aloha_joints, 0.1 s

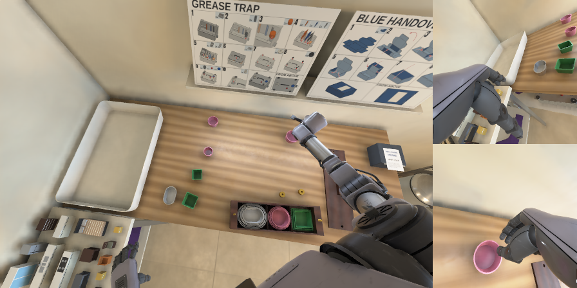R joints -6 37 70 9 -55 72, 348 -638 878, -4 11 -99, 34 -93 -12, 14, tips 15 32 124, 22 62 125, 5 62 125, -11 40 66, -27 38 59. L joints -52 0 139 0 -43 0, 224 270 1000, 12 0 -99, -99 0 -12, 96, tips 15 12 123, 26 -105 124, 5 -106 125, -16 -106 122, -40 -102 103. Torso joints 642. Base. Head -31 68. Camera 209 -30 1731, 33 -20 -92, -52 -85 0
[-0.901, 0.004, 2.418, 0.001, -0.746, 0.001, 1.00, 0.015, 0.012, 0.123, 0.026, -0.105, 0.124, 0.005, -0.106, 0.125, -0.016, -0.106, 0.122, -0.040, -0.102, 0.103, -0.111, 0.651, 1.229, 0.165, -0.965, 1.263, 0.15, 0.015, 0.032, 0.124, 0.022, 0.062, 0.125, 0.005, 0.062, 0.125, -0.011, 0.040, 0.066, -0.027, 0.038, 0.059, 0.642, 0.000, 0.000, 0.000, -0.548, 1.179]

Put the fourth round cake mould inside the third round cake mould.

[-0.905, 0.016, 2.418, -0.003, -0.744, 0.015, 1.00, 0.015, 0.012, 0.123, 0.026, -0.105, 0.124, 0.005, -0.106, 0.125, -0.016, -0.106, 0.122, -0.040, -0.102, 0.103, -0.116, 0.649, 1.235, 0.163, -0.964, 1.268, 0.15, 0.015, 0.033, 0.124, 0.022, 0.063, 0.125, 0.005, 0.062, 0.125, -0.011, 0.040, 0.066, -0.027, 0.038, 0.059, 0.642, 0.003, -0.011, 0.014, -0.545, 1.179]
